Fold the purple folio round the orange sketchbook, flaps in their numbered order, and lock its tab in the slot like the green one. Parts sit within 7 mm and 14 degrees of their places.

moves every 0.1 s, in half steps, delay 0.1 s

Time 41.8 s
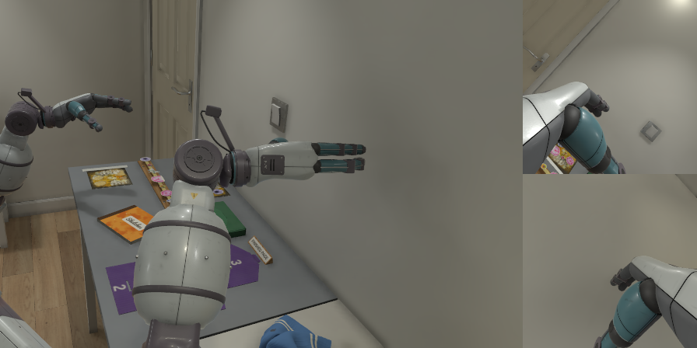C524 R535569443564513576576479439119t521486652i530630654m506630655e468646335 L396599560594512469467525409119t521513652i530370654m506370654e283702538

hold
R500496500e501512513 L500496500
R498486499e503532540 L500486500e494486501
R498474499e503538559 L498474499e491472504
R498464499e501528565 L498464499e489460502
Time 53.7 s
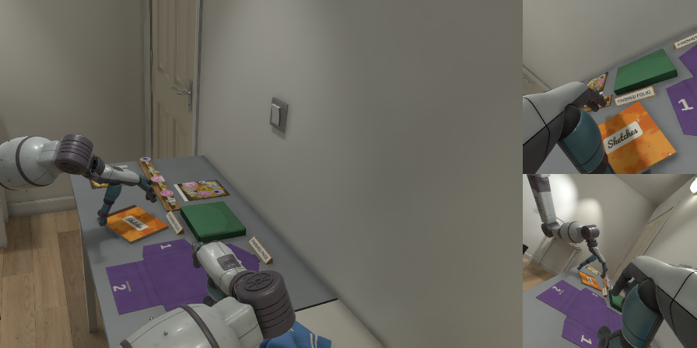C524 R481645434474582551463443573040t522517645i522600646m508554593e421635325 L414666534504600505436506423119t522527645i530358646m506357647e285644533

L507540512491500506500
L502534504496500502500
L500528500
L500522500e493502500
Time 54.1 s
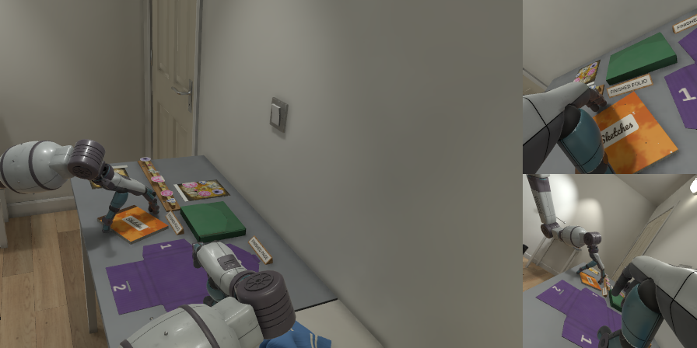C524 R481645434474582551463443573040t522517645i522600646m508554593e421635325 L415674535500600500436500423119t522527645i530358646m506357647e285645532

L500514500
hold
L500508500
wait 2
L500498500502500504500t500496502i500505503m500503502
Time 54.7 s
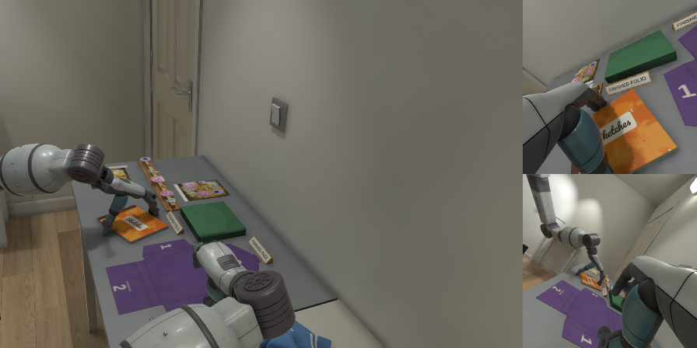C524 R481645434474582551463442573040t522517645i522600646m508554593e421636325 L415675535501600501436502423119t522527644i530357646m506357647e285645532

L502492501503500507500t500494503i500507504m500507505
L503490499504500505500t500494503i500507504m500505503
Lt500492504i500506503m500505503
Lt500498502i500501501m500501500
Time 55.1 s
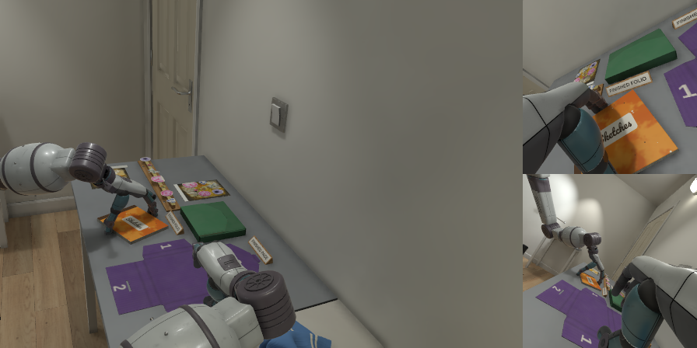C524 R481645434474582551463442573040t522517645i522600646m508554593e421636325 L415673535498600504436502423119t522519649i530365651m506364651e287645532

Lt500502498i500502500m500501500
Lt500500499i500504501m500501500
Lt500499499
Lt500496501i500505502m500503501
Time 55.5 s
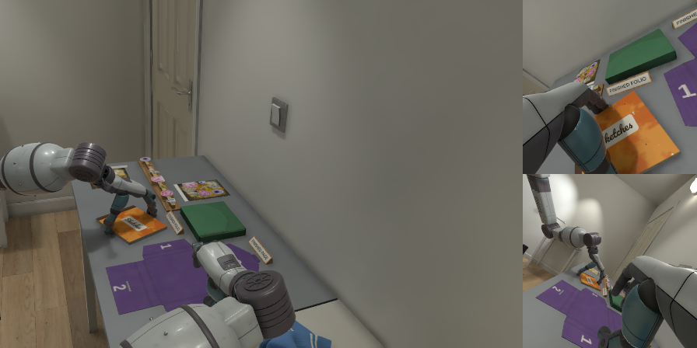C524 R481645434474582551463442573040t522517645i522600646m508554593e421636325 L415673535498600504436502423119t522519648i530367651m506366651e287645532

hold
L500502500m500502501
L500510500501500498500
L500516500504500498500m500502501
L498518499
Lt500497501
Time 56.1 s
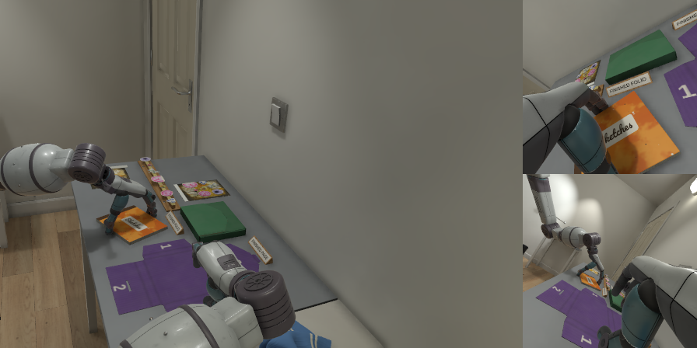C524 R481645434474582551463442573040t522517645i522600646m508554593e421636325 L415673535499600505436503423119t521519648i530367651m506366652e287645532

L500520500499500502500
L499520502495500504500
L499518502495500504500
L499514502
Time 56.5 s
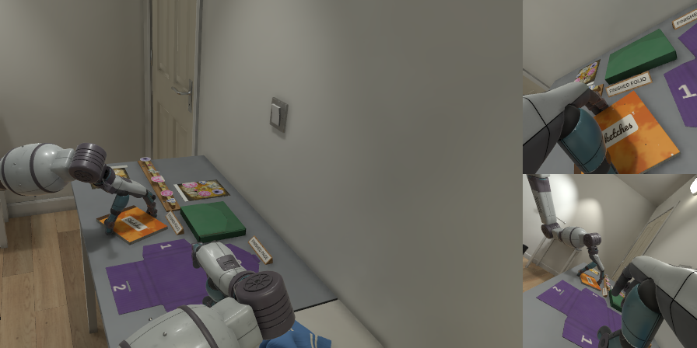C524 R481645434474582551463442573040t522517645i522600646m508554593e421636325 L415673535498600504436502423119t521519648i530367651m506366651e287645532

L500512500498500503500
L500506500499500502500
L500502500
L500498500
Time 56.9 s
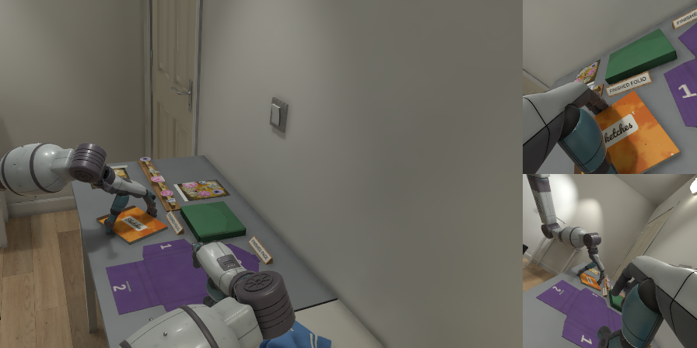C524 R481645434474582551463442573040t522517645i522600646m508554593e421636325 L415673535498600504436502423119t521519648i530367651m506366652e287645532

L500492500
L500486500
L500480500
L500480500
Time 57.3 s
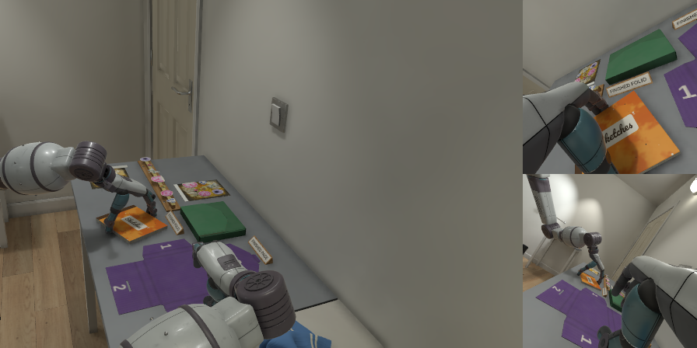C524 R481645434474582551463442573040t522517645i522600646m508554593e421636325 L415672535497600503436501423119t522519648i530367651m506366652e288645533

L500486500
hold
L499498502
hold
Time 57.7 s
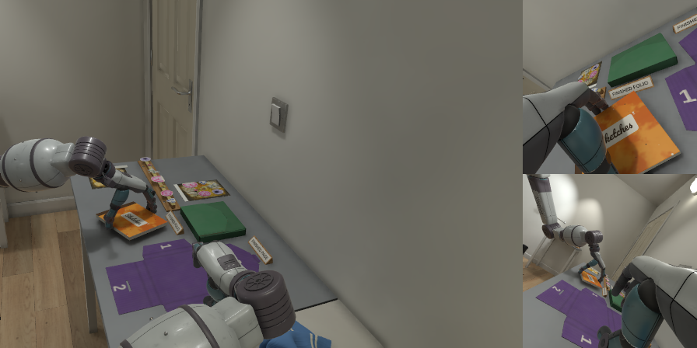C524 R481645434474582551463442573040t522517645i522600646m508554593e421636325 L415669535497600503436501423119t522519648i530367651m506366652e288644533

hold
Lt499497501i500505502
L503500495500502500500
L507500485500506500500
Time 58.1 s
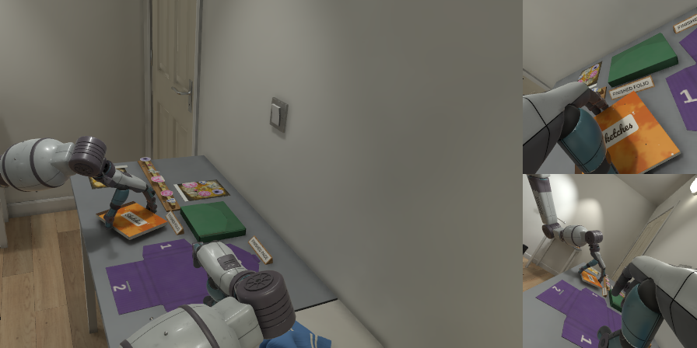C524 R481645434474582551463442573040t522517645i522600646m508554593e421636325 L415669536497600503436501423119t521519648i530367652m506366652e288644533

L515500469500512500500e509498501
L524498451500518500500
L533498433500526500500
L540498419500534500500
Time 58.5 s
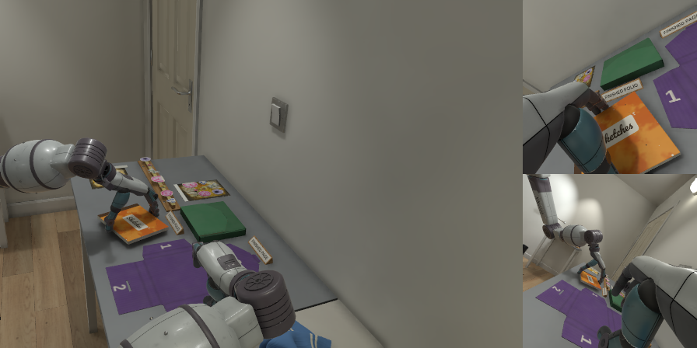C524 R481645434474582551463443573040t522517645i522600646m508554593e421636325 L419669528498600504428501430119t521519648i530368652m506366652e292645532

L545496415500534500500
L549498415498530499500e545506486
L556500419498524499500e554508482
L561498427498516499500e564512474
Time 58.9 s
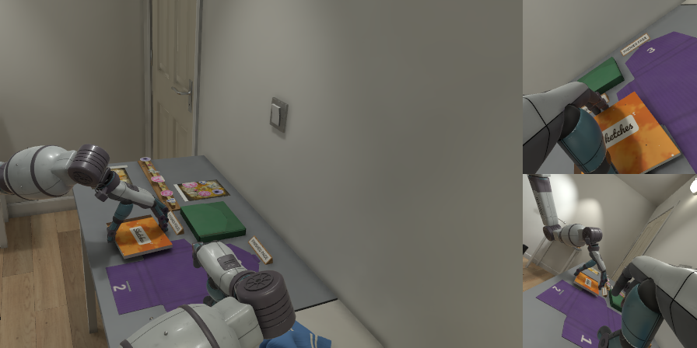C524 R481645434474582551463443573040t522517645i522600646m508554593e421635325 L429669510498600504414501449119t521519648i530368652m506366652e302646529

L566498433498508499500e572514465
L569498437e577512461
L572500439
L571500441
